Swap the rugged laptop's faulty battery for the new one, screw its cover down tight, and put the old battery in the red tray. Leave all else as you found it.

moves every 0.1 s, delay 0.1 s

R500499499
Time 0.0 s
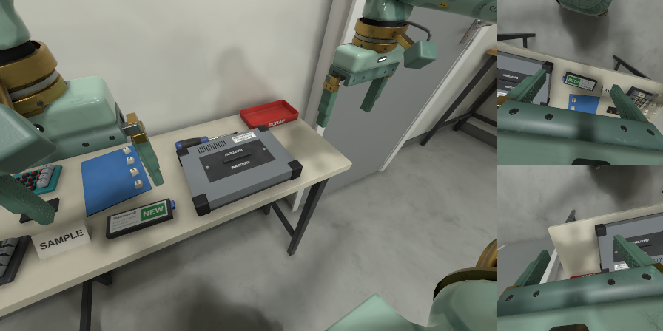C547 R546558339501600500411501454110e609516304 L453552285500600500411500455110e398492239

R500496499 L500496499
R501489499e501496500 L501489498e505485494
R501481498501500500500e501489499 L501481498501500500500e508474490
R501475497e500483498 L501474498e508472490
R500473498e498481499 L500473498e508474491
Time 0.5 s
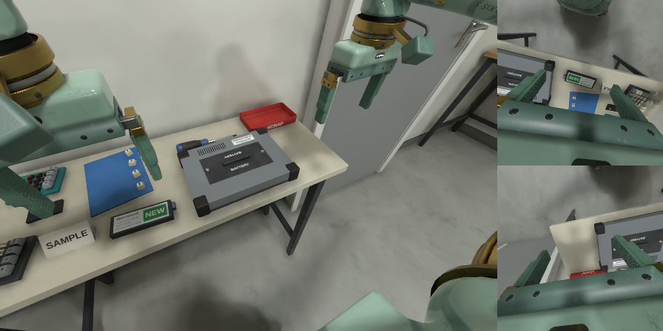C547 R545557341501600500411501454110e607518307 L452551287500600500411500455110e399491239

R500478501e499482499 L500478500e507477494
R500480501e499482499 L500480501e506479495
R500481500e498483499 L500481500e505480496
R499485500e499484499 L499486500e504482498
R499494501499500500500 L499494501e503489500
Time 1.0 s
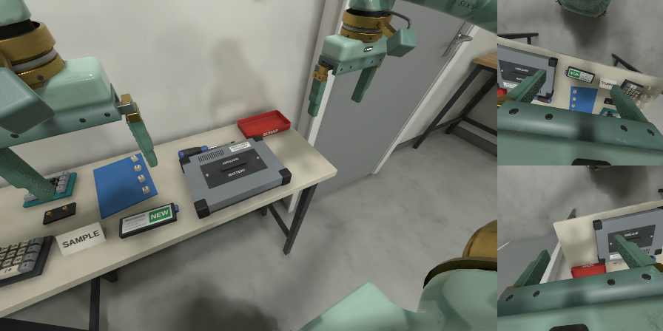C547 R543557346501600500411501454110e604520311 L450551292500600500411500455110e400490240

L500499501500500500500
hold
L500499500
hold
hold
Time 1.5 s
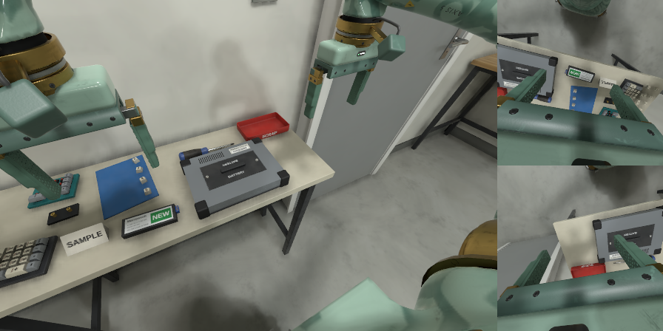C547 R542559347501600499411500454110e603520312 L449553293500600500411500455110e400489241

B501499500
B504496500
B508492499
B511488499
B514484499
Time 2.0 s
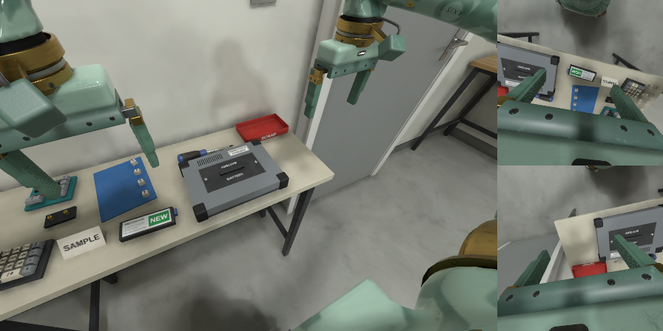C547 R542559347501600499411501454110e603520312 L449553293500600500411500455110e400489240

B516481499
B519479499
B521477499
R500500500 B523475498
B524474498
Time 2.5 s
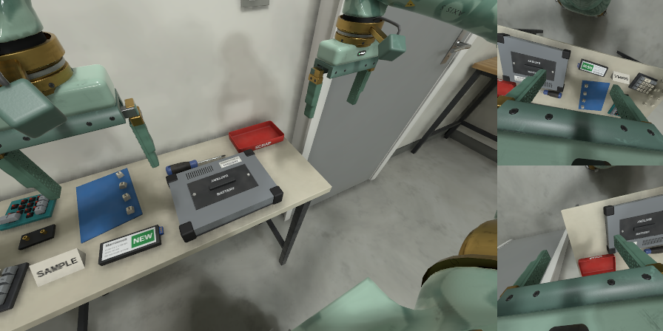C547 R542559347501600499411500454110e602520311 L449553293500600500411500455110e399489239

B525473499
B525473499
B525473498
B525473498
B524474498
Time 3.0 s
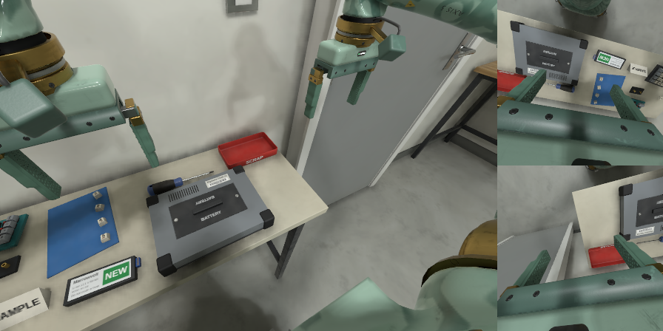C547 R542559347501600499411500454110e602520310 L449553293500600500411500455110e399489239

B522476499
B520478499
B517481499
B515484499
B512486499
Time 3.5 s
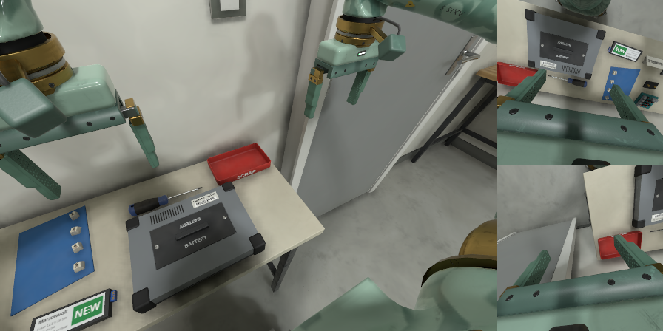C547 R542559347501600499411500454110e602520311 L449553293500600500411500455110e400489240

B509490499
B506494500
hold
hold
hold
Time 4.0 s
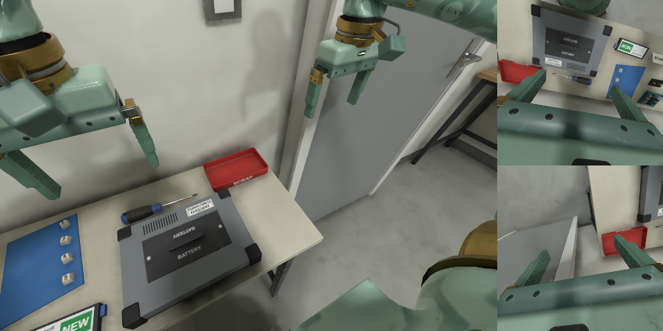C547 R542559347501600499411500454110e603520312 L449553293500600500411500455110e400489241

hold
hold
hold
hold
R492497496500497500460 L498507503500507500460
R482495493500493500460 L495516508499516500460
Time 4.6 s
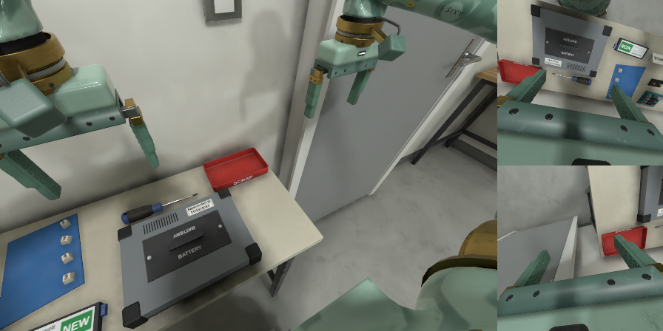C547 R542559347501600499411500454110e603520312 L449553293500600500411500455110e400489241

R468491489500487500460 L491527515499527500460
R456487484500483500483 L488536520499537500476
R449486482501481500500 L486543523499544500500
R447485481500480501500 L485546525499546500500
R449485481500480501500 L485547526499547501500
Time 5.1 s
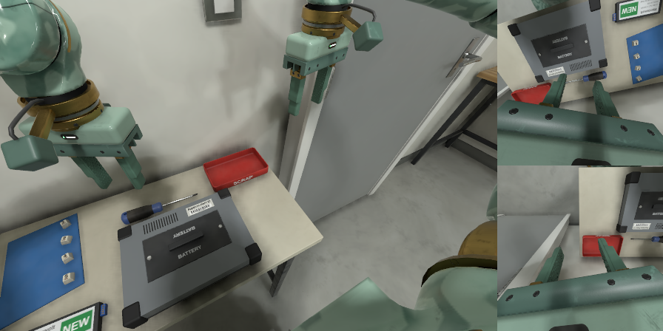C547 R523554340501600500426501433060e590512319 L444569302500600497401500510046e395507251

R453487482500481501500 L486547526500547502500
R464490486500485501500 L486546525500545502500
R477493491500491501500 L486544525500542501500
R490496495500496501500 L486539525500532501500
L488532523501520501500
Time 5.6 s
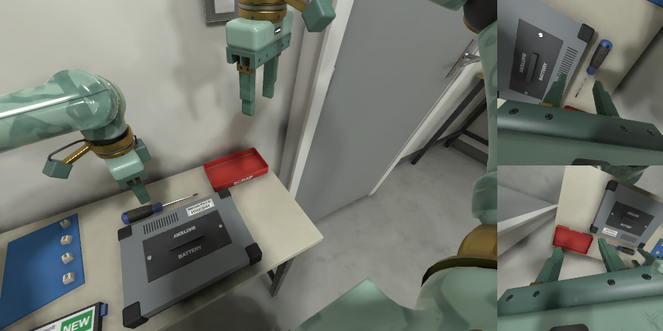C547 R501548332500600500449500414060e572505323 L436595316496600496443501582046e395535260

L491521517501510501500
R500500500 L494512510
L497505505
hold
hold
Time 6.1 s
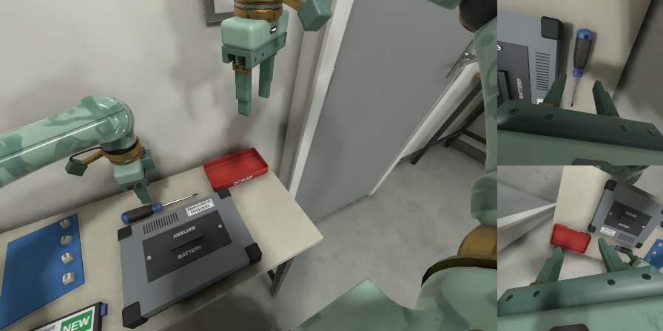C547 R500548332500600500450500413060e571505323 L431606323494600497459501591046e399544263

hold
hold
hold
L501498500
hold
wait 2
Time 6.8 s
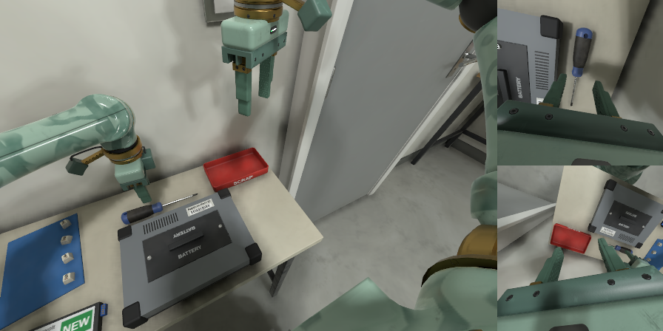C547 R500548332500600500450500414060e571505323 L431606324494600497459500591046e399544263

L501505499500499500493
L503512499
L505520500500498500500
L505527500501497500500
L504528500501497500500
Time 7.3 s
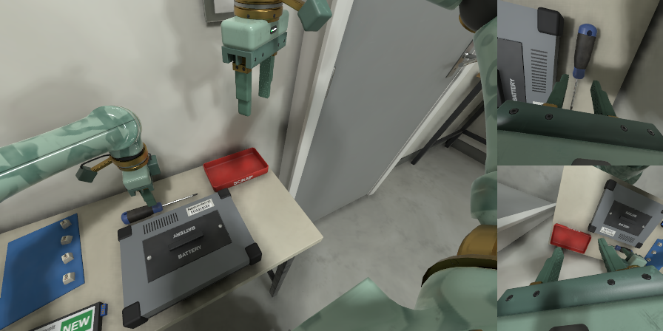C547 R500548332500600500450500414060e571505323 L433613324494600497457500590039e400547263

R500499499 L502526500
L501521499500499500500
L500515499
L499509500
L500505499
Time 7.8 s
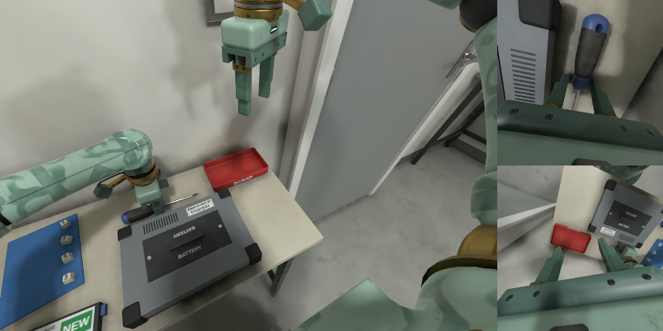C547 R500548332500600500450500414060e571505323 L433625324494600497454500589039e402555263

L500502499
hold
L500499500
hold
L500499500500500500461
hold
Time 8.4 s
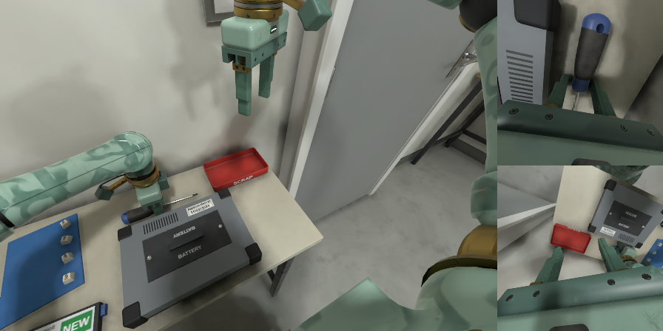C547 R500548332500600500450500414060e571505323 L433626324494600497454500589039e403556263

hold
hold
L501498499
L501494499
L500489499
R500500499 L501480499
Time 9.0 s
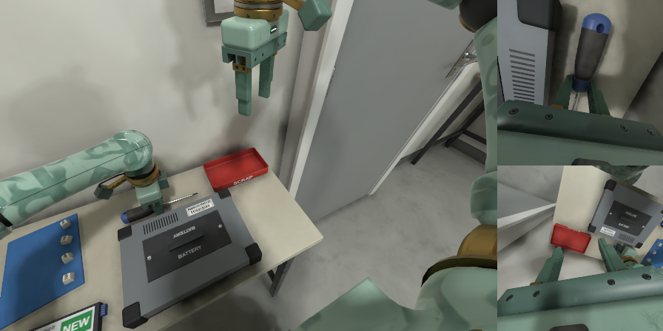C547 R500548332500600500450500414060e571505323 L433624323494600497454500589027e403555263

L503472497
L505467492501500501500
L505465487504500502500
L504468487511501506500
L504474490520502511500
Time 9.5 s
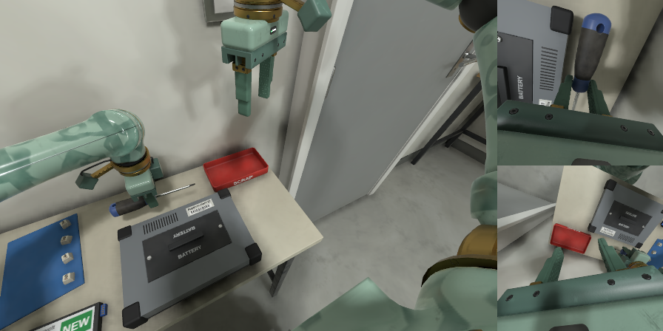C547 R500548332500600500450500414060e571505323 L435608320491600503455493589027e398546262

L502480495529504516500
L501484499535507519500
L503484500538511520500
L505482500537515521500
L507481499535519522500
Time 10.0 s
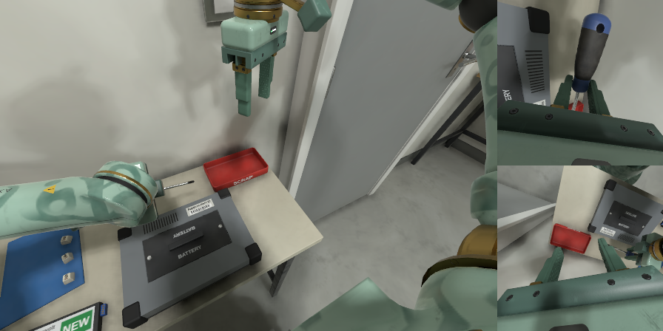C547 R500548332500600500450500414060e571505323 L437597319467571562479431569027e391541256

L508481499534522523500
L508480497531525524500e494503493
L509481496528526526500
R500500499 L511482495525527528500e491492491
R497500498 L513484493522528529500e485495484
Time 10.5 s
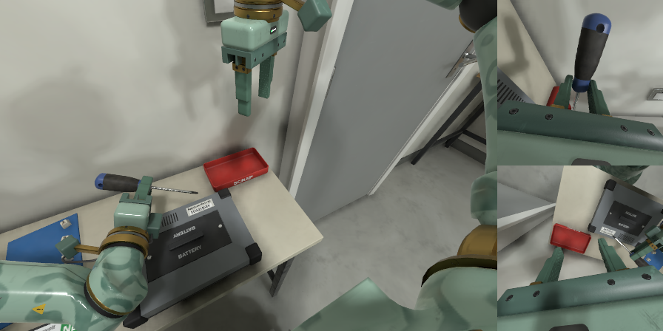C547 R500548332500600500450500414060e571505323 L442587317487510599538409514027e388544253

R486500492 L513485492520528531500e482491480
R475499487 L512486491519528533500e483485479
R463499481 L511488490516527535500e485480478
R455500476 L511490490515524537500e486477478
R451500475 L510492490514522537500e489475480
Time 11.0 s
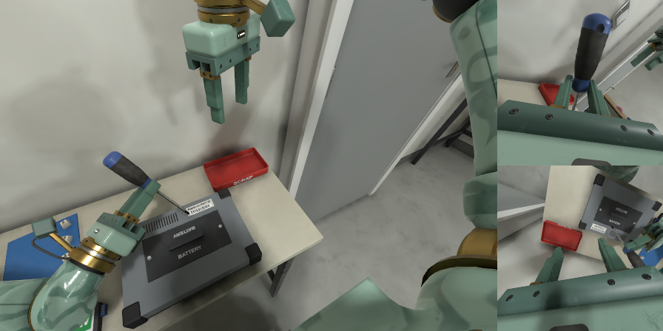C547 R487548325500600500450500413060e561503324 L449580312541486590576452457027e380538243

R450500475 L509493491512519535500e491476481
R450500474 L506495494509514527500e494482485
R451500474 L503496497506509518500e497487491
R456502477 L501497499503504509500e499492496
R465504482
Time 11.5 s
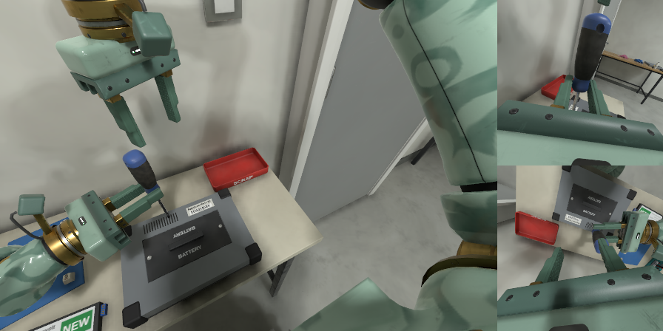C547 R460548311501600500450500413060e534499320 L453578308568500573573499432027e376527235

R477504489
R489504494
hold
R500500499
hold
